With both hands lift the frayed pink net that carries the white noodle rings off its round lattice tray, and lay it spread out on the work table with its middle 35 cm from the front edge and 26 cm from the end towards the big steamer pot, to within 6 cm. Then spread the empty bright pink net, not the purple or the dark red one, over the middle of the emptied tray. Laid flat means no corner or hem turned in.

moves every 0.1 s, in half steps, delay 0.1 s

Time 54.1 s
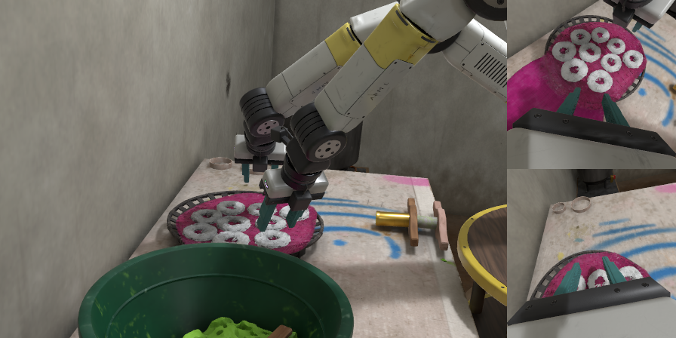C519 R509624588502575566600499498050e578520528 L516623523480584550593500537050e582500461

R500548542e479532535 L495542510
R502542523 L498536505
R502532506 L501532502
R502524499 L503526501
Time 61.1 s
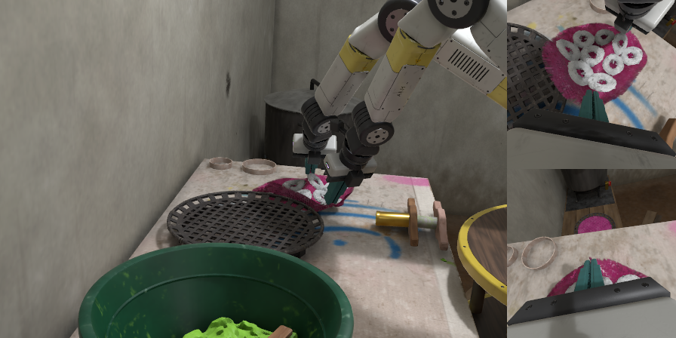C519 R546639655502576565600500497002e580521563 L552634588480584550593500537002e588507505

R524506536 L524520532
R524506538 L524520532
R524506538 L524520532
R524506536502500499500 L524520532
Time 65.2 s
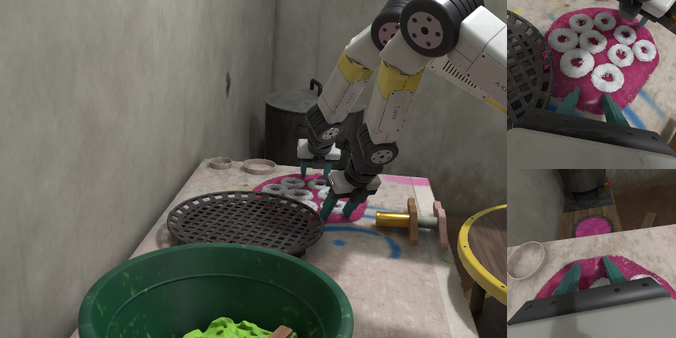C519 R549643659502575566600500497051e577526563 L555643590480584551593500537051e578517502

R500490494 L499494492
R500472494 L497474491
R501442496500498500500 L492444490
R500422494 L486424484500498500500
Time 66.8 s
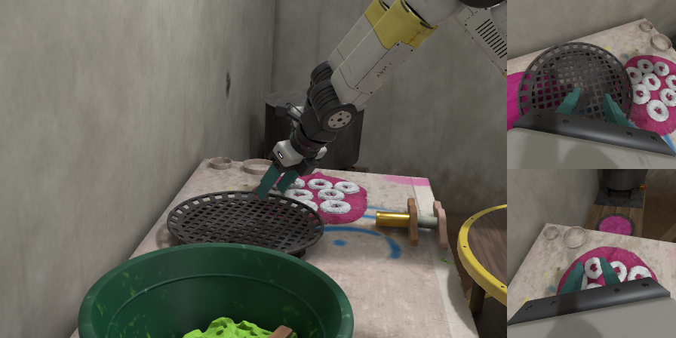C519 R532617635479578559593498536037e595500555 L509617555459582540571502570051e591500495

R456498431497468499500 L420498435503470503500
R455500429497468499496 L420500435501470504500
R455502429495466498500 L423502438501470504500
R455504427495466498496 L426504442501472504500
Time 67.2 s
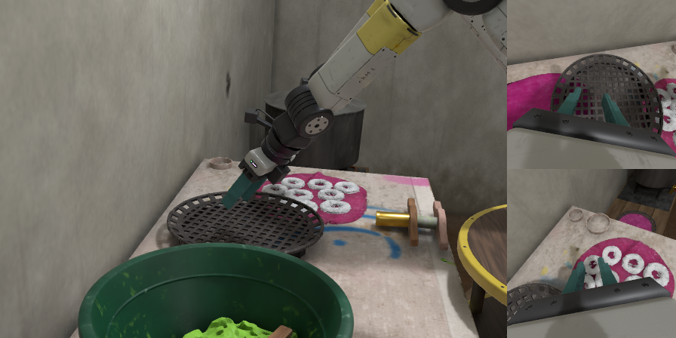C519 R522617620466580550581498558030e597498553 L491617541449580531553501585049e587504498

R455506429497466499500 L428506441501472504500
R455512427497466499497 L430510442501472504500
R458514430496466499500 L436516446501472504500
R459514434496468499497 L439524449501474504500
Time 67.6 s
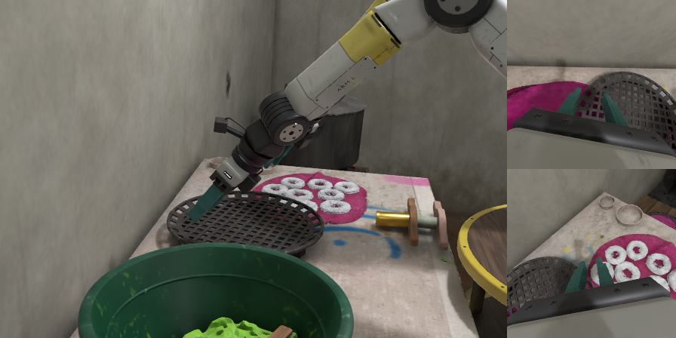C519 R511620604456582538563498577023e596499554 L475620528442579520534501594049e583513504

R464518441497472499500 L446534456501476504500
R469522449497476499500 L456542460501480504500
R480518462497484499500 L471536472501486504500
R489512476498490501500 L483524483501492502500
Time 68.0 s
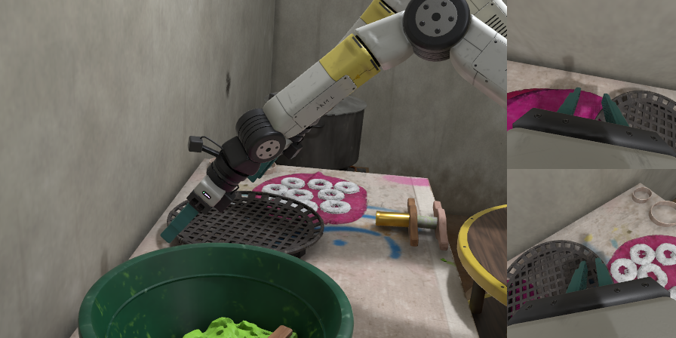C519 R503624592451583527547499588020e594502557 L463628519438578511518500598049e577524508

R497504486 L493510492
R500500494500498500500
hold
hold
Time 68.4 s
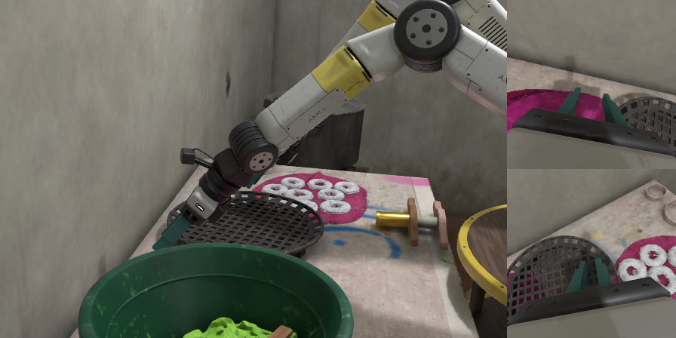C519 R502625590450583525544500590020e593502557 L461630518438578510515500599049e576525508

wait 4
R503498497
hold
hold
R504500499
R504506499 L500506500
R503516497 L492520503500504500500
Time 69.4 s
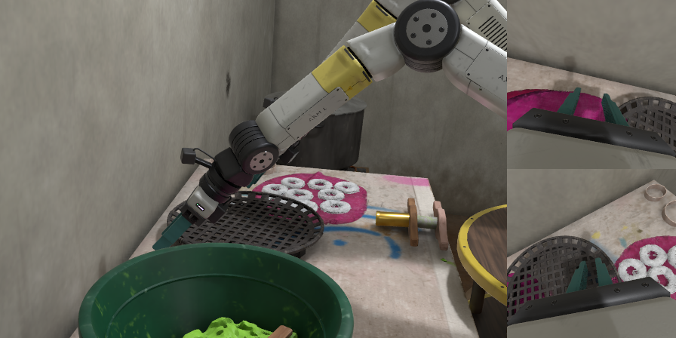C519 R502625590450583524544500590020e593503556 L461630518438578510515500599049e575526508

R501524497 L487534505500510500500
R501528497 L486542507500512500500
R504528499 L489540506502510499500
R504524499 L495534504
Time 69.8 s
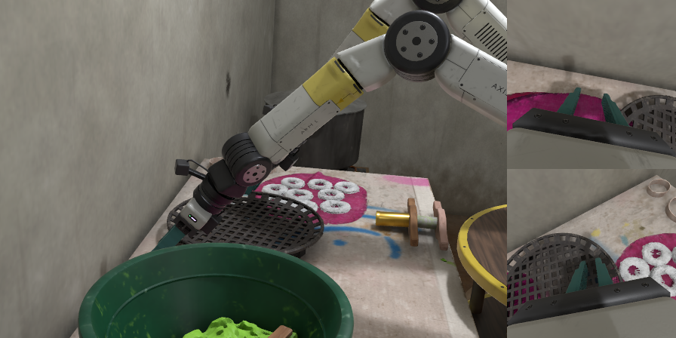C519 R502631590450583524544500590020e587507547 L458639519439578514522500598049e569532503

R504520499 L498526501
R504518499 L501520502
R504512499 L502516499
R502504499e494506508
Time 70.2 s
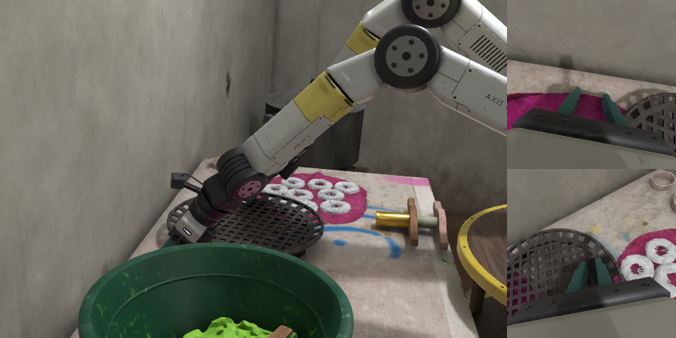C519 R502636590450583524544500590020e584511541 L457643520438577515523500597049e567534501

L504518499
hold
hold
L504518499501502497490
L504518499501502497490
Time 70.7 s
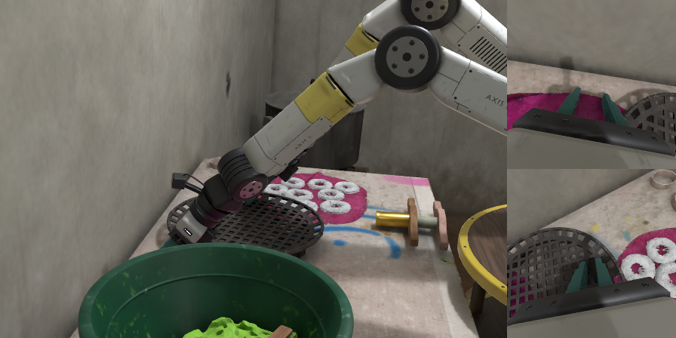C519 R502636590450583524544500590020e584511542 L457643520438577514523501597049e567534501

L504518499501500497490
L504518499501500497490
L507518502501500497490
L506518500501500497490
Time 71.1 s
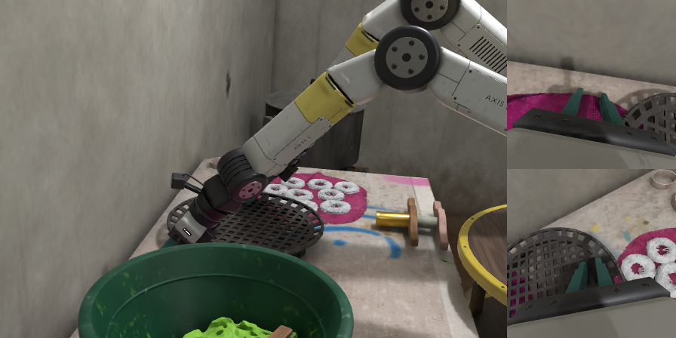C519 R502636590450583525544500590020e584511542 L457643519438577514523501597039e567535501

L507518502501502497490
L506518500501502497490
L507518502501500496490
L507518502501500496490
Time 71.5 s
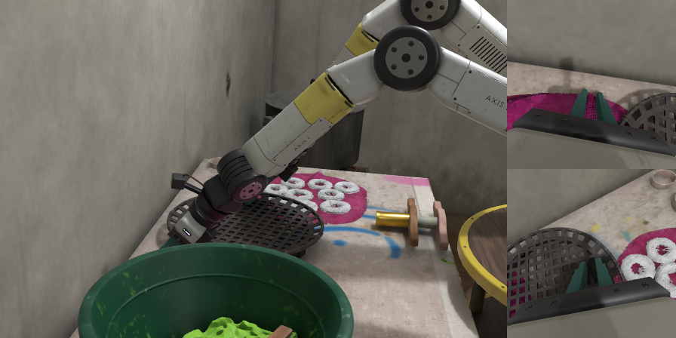C519 R502636590450583525544500590020e584511542 L456643519437577514523501597014e567535501

L510518503503500497493
L509518501503500497494
L509518501501502496495
L509518501501502496495
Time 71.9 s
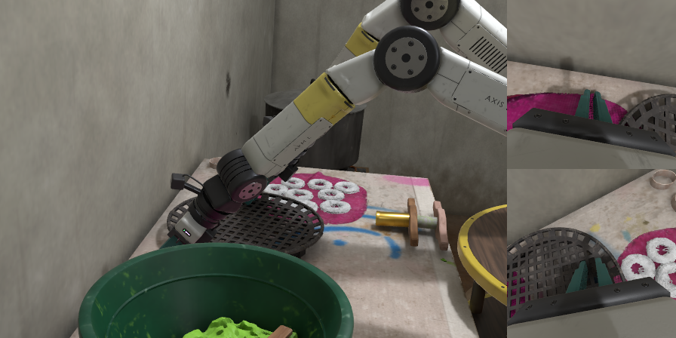C519 R502636590450583525544500590020e584511542 L456643519438577514523501597010e567535501

L509518501501500497495
hold
hold
hold
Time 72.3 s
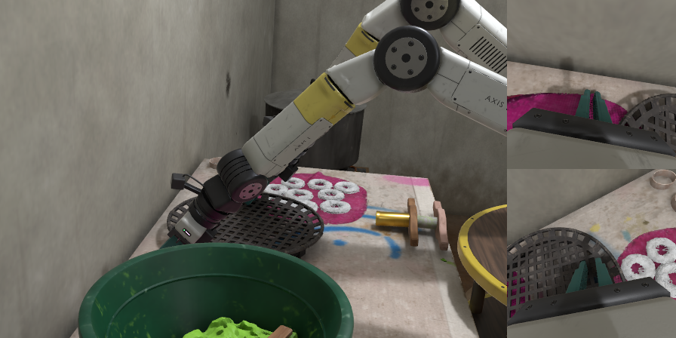C519 R502636590450583525544500590020e584511542 L456643519437577514523501597010e567534500

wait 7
L509510501
L508498499
L507482495
L503462490
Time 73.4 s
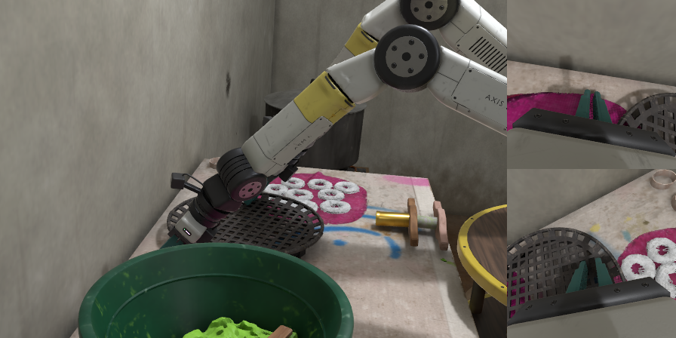C519 R502636590450583525544500590020e584511542 L457642519439578515523500597009e568533501

L503452490
L503454490
L502464493
L501474496
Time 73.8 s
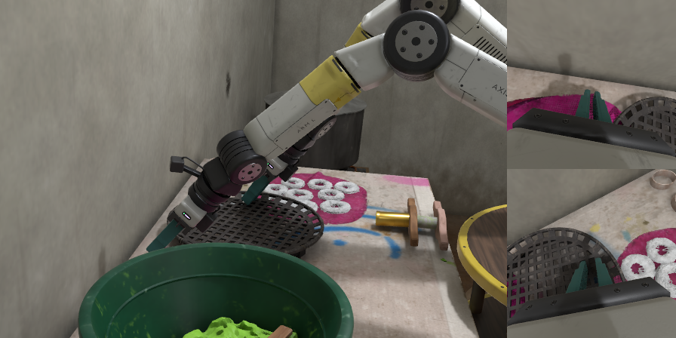C519 R502636590450583524544500590020e584511542 L457632518439578515523500597009e571528502

L501486496
L501494497
hold
hold
hold
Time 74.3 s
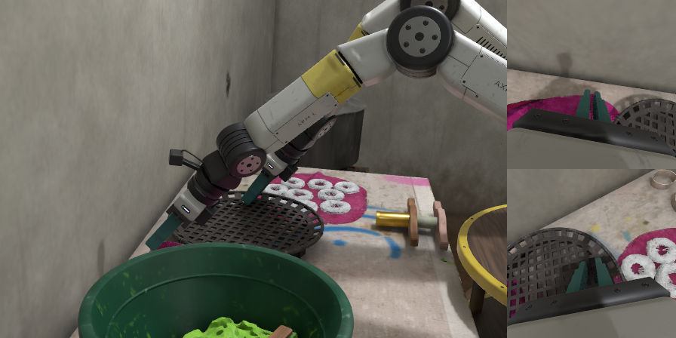C519 R502636590450583524544500590020e584511542 L457631517439578515523500597009e572528503

hold
L504498499
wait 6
L501488491
L500476483
L497458469
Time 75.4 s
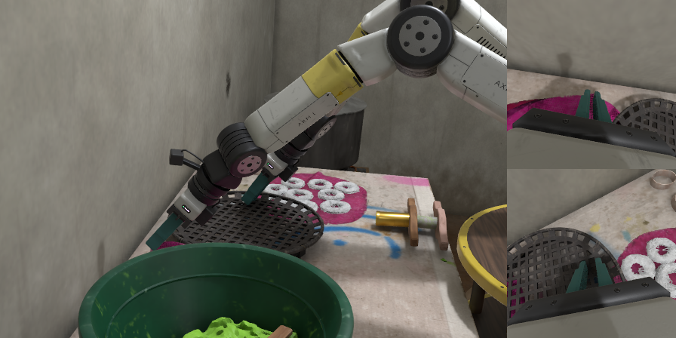C519 R502636590450583524544500590020e584511542 L457629516439578515523500597009e572526502

L494444460
L495432457
L499422460
L503412467
